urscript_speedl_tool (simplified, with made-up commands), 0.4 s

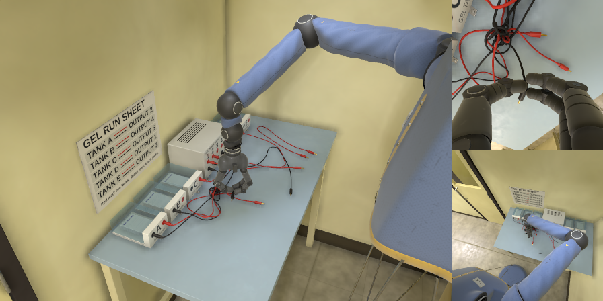R 10 924 1101, 1 100 -5, 99 0 15, 0, tips 0 -13 159, 15 6 160, -15 9 160. Base. Camera 1016, -1 55 83, 100 2 0

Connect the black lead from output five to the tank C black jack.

speedl(in_tool([0.005, -0.073, -0.021, 0.10, -0.05, 1.32]), a=5)
rq_move(255)
set_thumb([0.000, 0.000, 0.000])
set_index([0.000, 0.000, 0.000])
set_middle([0.000, 0.000, 0.000])
set_base([0.000, 0.000, 0.000])
